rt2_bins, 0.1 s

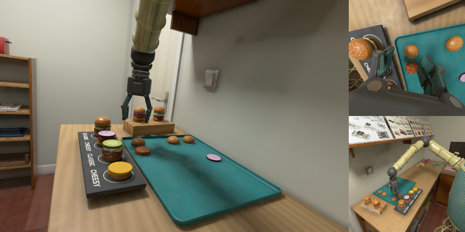R 679 115 117, 0 0 -100, 86 -51 0, 69. Base. Camera 415 -539 285, 54 81 -21, 84 -53 14

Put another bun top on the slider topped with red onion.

0 131 127 123 128 127 141 97 128 128 128
